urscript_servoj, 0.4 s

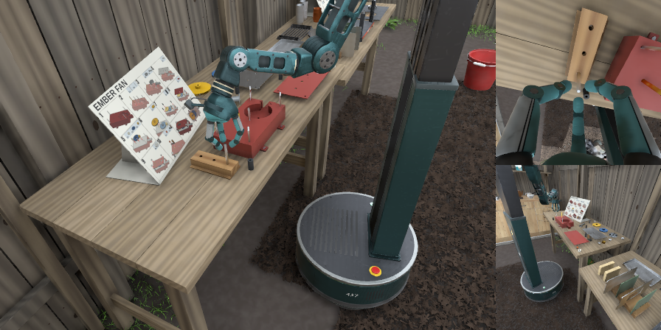R joints -36 22 85 16 -71 156, 458 310 935, 0 0 -100, -50 -87 0, 26, tips 0 -22 153, 18 11 153, -18 10 152. Torso joints 788. Base. Camera 161 1105 1543, 22 -74 -64, -97 -23 -6
servoj([-0.6276, 0.3900, 1.4861, 0.2819, -1.2337, 2.7147])
rq_move(210)
set_thumb([0.000, -0.022, 0.153])
set_index([0.018, 0.011, 0.153])
set_middle([-0.018, 0.010, 0.152])
set_torso([0.788])
set_base([0.000, 0.000, 0.0000])

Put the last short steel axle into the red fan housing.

servoj([-0.6286, 0.3782, 1.4004, 0.2925, -1.1399, 2.6859])
set_index([0.019, 0.010, 0.153])
